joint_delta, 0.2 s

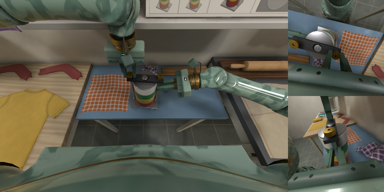R joints 57 61 -69 123 -70 35 -70, 408 -74 148, 8 94 -34, 100 -8 0, 13. L joints 114 23 -94 111 136 -106 119, 417 52 218, -1 0 -100, 2 100 0, 24. Torso joints 269. Base. Camera 161 -1 505, 48 0 -88, -1 -100 0

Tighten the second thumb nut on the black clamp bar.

R499500501499502501496496 L455503548504494446291476 B500500500
